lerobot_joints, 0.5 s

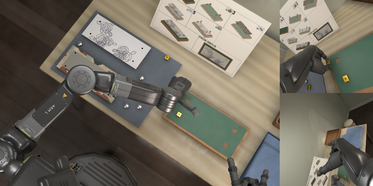R joints 39 101 18 129 -99 80 -25, 384 -373 524, 90 42 -15, 32 -85 -42, 72, tips 15 -12 123, 16 105 124, 6 44 75, -10 40 66, -21 39 60. L joints 94 -4 -108 65 -118 63 -94, 583 -103 68, -3 -6 -100, -100 -6 3, 5, tips 15 -33 124, 16 -61 125, 7 -45 63, -10 -43 55, -22 -42 51. Torso joints 269. Base. Camera 165 -166 1498, 22 14 -97, 57 -82 1
{"right_j1.pos": 38.5, "right_j2.pos": 101.0, "right_j3.pos": 18.4, "right_j4.pos": 129.0, "right_j5.pos": -99.5, "right_j6.pos": 80.0, "right_j7.pos": -24.5, "right_grip.pos": 75, "right_thumb_x.pos": 15.1, "right_thumb_y.pos": -12.3, "right_thumb_z.pos": 123.0, "right_index_x.pos": 15.6, "right_index_y.pos": 105.5, "right_index_z.pos": 123.8, "right_middle_x.pos": 6.0, "right_middle_y.pos": 43.6, "right_middle_z.pos": 74.6, "right_ring_x.pos": -10.1, "right_ring_y.pos": 40.0, "right_ring_z.pos": 65.8, "right_little_x.pos": -21.0, "right_little_y.pos": 38.9, "right_little_z.pos": 59.8, "left_j1.pos": 94.2, "left_j2.pos": -3.9, "left_j3.pos": -107.9, "left_j4.pos": 65.0, "left_j5.pos": -117.9, "left_j6.pos": 63.4, "left_j7.pos": -94.1, "left_grip.pos": 5, "left_thumb_x.pos": 15.1, "left_thumb_y.pos": -33.4, "left_thumb_z.pos": 124.0, "left_index_x.pos": 15.7, "left_index_y.pos": -61.0, "left_index_z.pos": 125.2, "left_middle_x.pos": 6.6, "left_middle_y.pos": -44.9, "left_middle_z.pos": 62.7, "left_ring_x.pos": -10.0, "left_ring_y.pos": -43.2, "left_ring_z.pos": 55.4, "left_little_x.pos": -22.0, "left_little_y.pos": -42.2, "left_little_z.pos": 50.9, "t1.pos": 269.1, "forward.pos": 0.0, "left.pos": 0.0, "turn_left.pos": 0.0}

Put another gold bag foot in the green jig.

{"right_j1.pos": 38.7, "right_j2.pos": 100.7, "right_j3.pos": 18.2, "right_j4.pos": 129.0, "right_j5.pos": -99.6, "right_j6.pos": 80.1, "right_j7.pos": -24.7, "right_grip.pos": 75, "right_thumb_x.pos": 14.9, "right_thumb_y.pos": -12.0, "right_thumb_z.pos": 123.1, "right_index_x.pos": 15.7, "right_index_y.pos": 105.7, "right_index_z.pos": 124.2, "right_middle_x.pos": 6.2, "right_middle_y.pos": 43.1, "right_middle_z.pos": 75.2, "right_ring_x.pos": -10.3, "right_ring_y.pos": 40.5, "right_ring_z.pos": 66.1, "right_little_x.pos": -21.5, "right_little_y.pos": 39.0, "right_little_z.pos": 60.3, "left_j1.pos": 92.9, "left_j2.pos": -5.2, "left_j3.pos": -107.2, "left_j4.pos": 62.7, "left_j5.pos": -118.5, "left_j6.pos": 63.2, "left_j7.pos": -95.4, "left_grip.pos": 0, "left_thumb_x.pos": 16.4, "left_thumb_y.pos": -47.3, "left_thumb_z.pos": 119.4, "left_index_x.pos": 17.6, "left_index_y.pos": -47.9, "left_index_z.pos": 120.5, "left_middle_x.pos": 6.5, "left_middle_y.pos": -44.4, "left_middle_z.pos": 63.0, "left_ring_x.pos": -10.3, "left_ring_y.pos": -42.7, "left_ring_z.pos": 55.6, "left_little_x.pos": -21.5, "left_little_y.pos": -41.8, "left_little_z.pos": 51.0, "t1.pos": 269.5, "forward.pos": 0.0, "left.pos": 0.1, "turn_left.pos": 0.0}
